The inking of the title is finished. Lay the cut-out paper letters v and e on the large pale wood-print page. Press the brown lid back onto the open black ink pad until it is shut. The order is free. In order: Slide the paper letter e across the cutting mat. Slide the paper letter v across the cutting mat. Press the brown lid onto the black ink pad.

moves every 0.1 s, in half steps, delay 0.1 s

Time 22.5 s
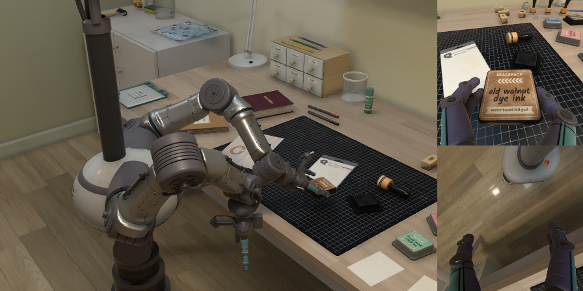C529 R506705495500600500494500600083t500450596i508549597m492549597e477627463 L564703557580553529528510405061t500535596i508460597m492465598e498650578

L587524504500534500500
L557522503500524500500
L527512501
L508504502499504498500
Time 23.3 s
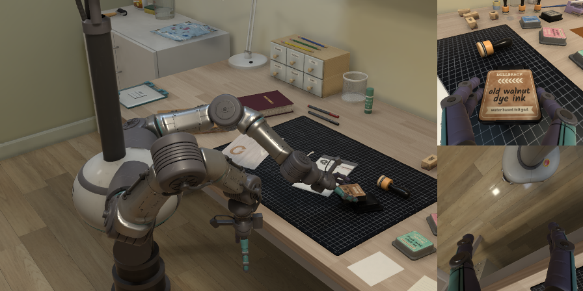C529 R506705495500600500494500600083t500450596i508549597m492549597e477627463 L580707557584553514510510401061t500535596i508460597m492465598e502661578

L546518503503498501500
L541520504
L524518503
L508512502
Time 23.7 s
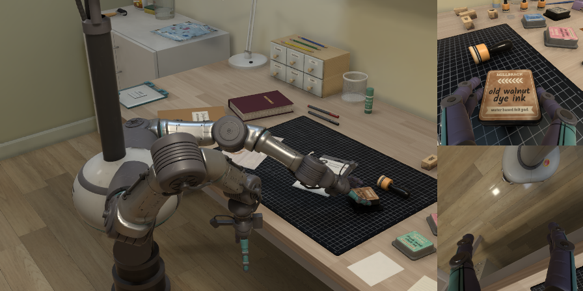C529 R506705495500600500494500600083t500450596i508549597m492549597e477627463 L588712558583553515511511401061t500535596i508460597m492465598e503673572

L502510499
L500508500
L498506501
L498506501
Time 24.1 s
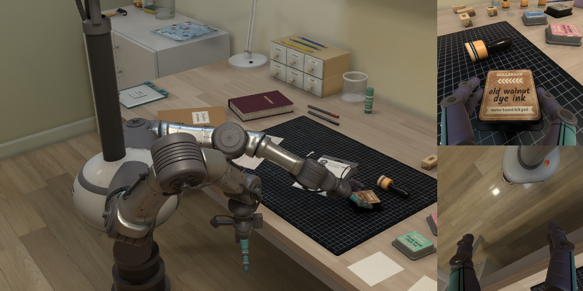C529 R506705495500600500494500600083t500450596i508549597m492549597e477627463 L588714558583553515511511401061t500535596i508460597m492465598e503675571

L500504500
L500504500
hold
hold
Lt500492500m500512500
